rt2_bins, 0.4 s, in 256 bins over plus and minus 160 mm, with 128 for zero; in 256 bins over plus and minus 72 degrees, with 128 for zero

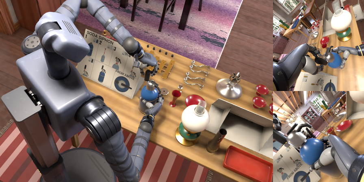R 520 -56 143, 36 92 -13, 93 -37 1, 94, tips 16 -11 123, 21 97 125, 4 97 126, -12 96 122, -27 93 108. L 513 -13 308, -1 0 -100, -83 56 1, 30, tips 14 -24 124, 24 -70 125, 6 -70 125, -10 -40 66, -22 -39 60. Base. Camera -195 -606 1392, 43 40 -81, 75 -65 8

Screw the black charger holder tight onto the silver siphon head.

0 128 128 128 128 128 128 46 128 128 128 128 128 128 128 128 128 128 128 128 128 128 128 129 128 128 128 128 206 173 128 128 128 128 128 128 128 128 128 128 128 128 128 128 128 128 128 128
